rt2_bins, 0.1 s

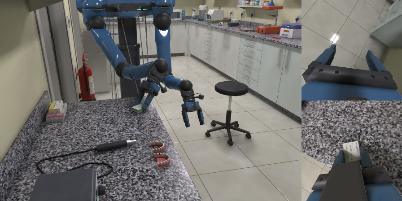R 644 -26 906, 36 -55 -75, -83 -56 0, 48. L 577 284 734, 57 8 -82, 33 -93 14, 94. Camera 1763 -172 1385, -91 16 -37, 18 98 -3

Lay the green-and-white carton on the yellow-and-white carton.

0 128 120 137 128 128 132 152 128 128 128 128 128 128 0
